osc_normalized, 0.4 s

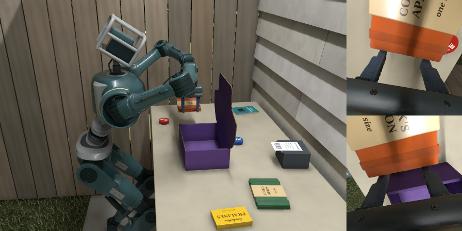R 378 -55 941, 0 -2 -100, 100 -3 0, 60. L 383 125 941, 1 1 -100, -100 3 -1, 60. Base. Camera 163 -1548 1547, 8 92 -39, 100 -9 -1

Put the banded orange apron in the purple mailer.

[0.000, 0.000, 0.000, 0.000, 0.000, 0.000, -0.09, 0.000, 0.000, 0.000, 0.000, 0.000, 0.000, -0.09, -0.005, -0.068, -0.025]
